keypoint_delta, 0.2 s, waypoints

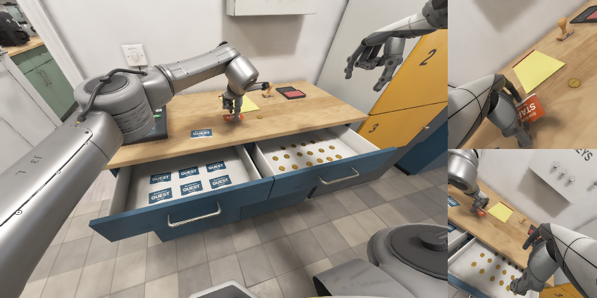R 372 159 446, 0 100 -1, -27 1 96, 47, tips 11 6 134, 16 91 132, 7 47 81, -11 43 72. L 39 366 603, 0 100 1, 28 1 -96, 29, tips 14 -19 123, 17 -80 123, 7 -48 68, -11 -46 61. Camera 553, 0 68 73, 100 0 0

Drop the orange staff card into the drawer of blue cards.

R438553562494501520505499482t503514489i501490491m500500500r501500500 L484482436497500513506501483t500494499i501508498m500500500r500500500
